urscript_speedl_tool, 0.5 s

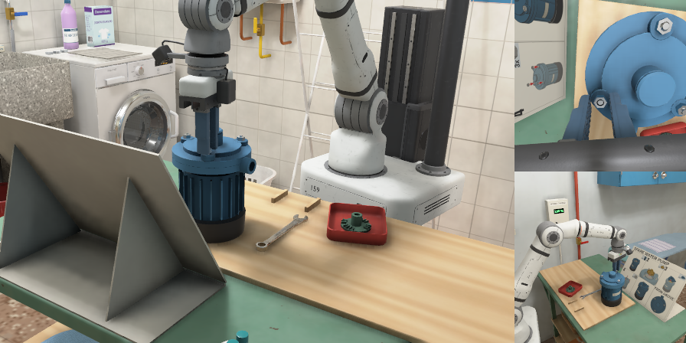R -76 293 906, 0 100 0, 35 0 94, 21. Base. Camera 493, 1 35 94, 100 -3 0

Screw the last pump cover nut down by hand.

speedl(in_tool([0.000, 0.000, 0.000, 0.00, 0.00, -0.69]), a=5)
rq_move(206)
set_base([0.000, 0.000, 0.000])
